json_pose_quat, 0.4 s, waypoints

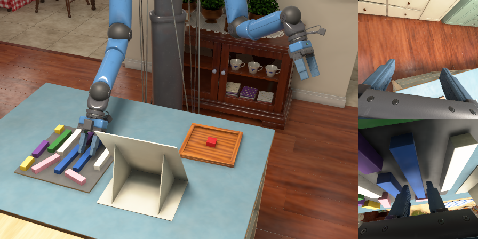R 587 -416 39, 53 -30 -79, 49 87 0, 35. L 598 403 295, 60 22 -77, 61 -74 27, 94. Base. Camera 1862 -331 1031, -81 16 -56, 18 98 2
{"right": {"position": [0.587, -0.416, 0.039], "rotation": [0.312, 0.238, 0.916, -0.081], "gripper": 0.035}, "left": {"position": [0.598, 0.403, 0.295], "rotation": [0.017, 0.869, 0.359, 0.340], "gripper": 0.094}, "base": [0.000, 0.000, 0.000]}

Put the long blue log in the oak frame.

{"right": {"position": [0.588, -0.416, 0.041], "rotation": [0.313, 0.237, 0.916, -0.081], "gripper": 0.018}}
